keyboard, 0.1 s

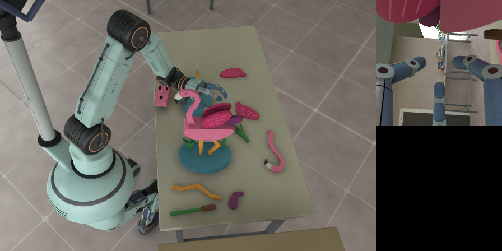R 114 929 717, 84 -3 -54, 27 89 37, 44, tips 0 -30 147, 26 15 147, -26 15 147. Base. Camera 1201, -1 84 54, 100 1 0

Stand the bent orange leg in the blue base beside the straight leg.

> d6 f3 i4 e2 l1
